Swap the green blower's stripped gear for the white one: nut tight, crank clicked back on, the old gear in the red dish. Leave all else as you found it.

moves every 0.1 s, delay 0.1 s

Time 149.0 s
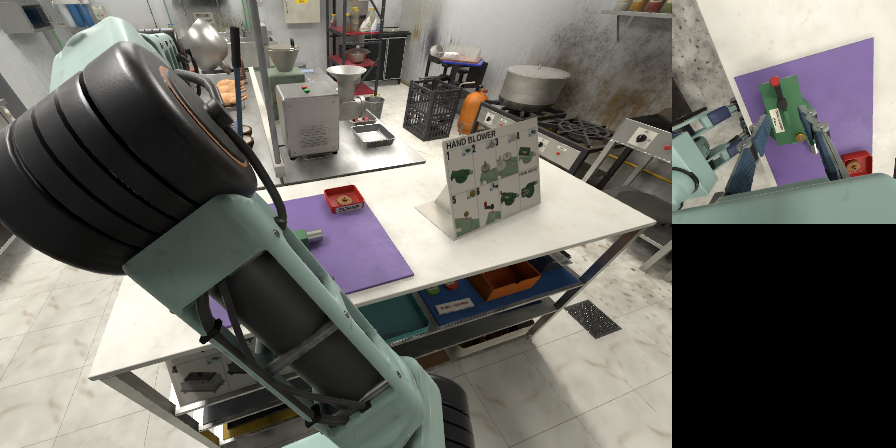C541 R437589362500600500468500595050e476518283

hold
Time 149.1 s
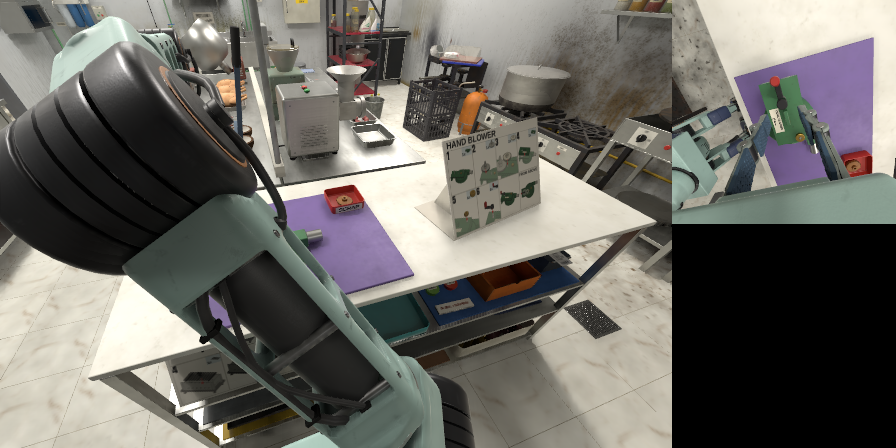C541 R437589362500600500468500595050e476518283

done
